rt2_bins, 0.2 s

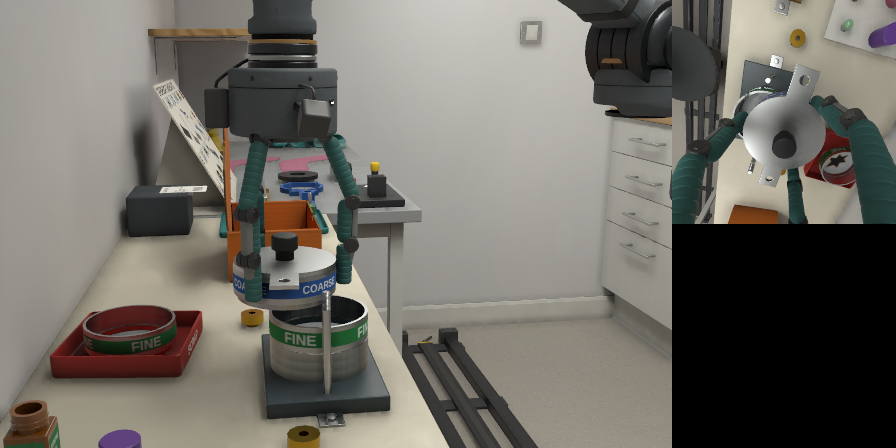R 631 70 114, 1 1 -100, 55 83 1, 98. Camera 663 745 325, -12 -97 -23, -99 12 -1

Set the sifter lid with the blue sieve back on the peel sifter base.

0 117 120 129 128 127 137 75
